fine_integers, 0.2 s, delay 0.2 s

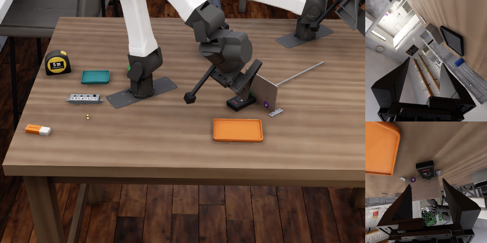R 261 -128 58, -7 65 -75, -99 -11 -1, 75. L 270 305 116, 97 -13 -20, -2 81 -59, 75. Camera 1317 -950 977, -67 42 -61, 53 85 0
26055,-12774,5780,-19171,17070,7154,7500,27000,30533,11604,-4636,17494,-5602,7500

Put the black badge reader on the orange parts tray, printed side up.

25600,-11107,3109,-19349,17121,7269,6852,26999,30535,11604,-4637,17494,-5601,7500
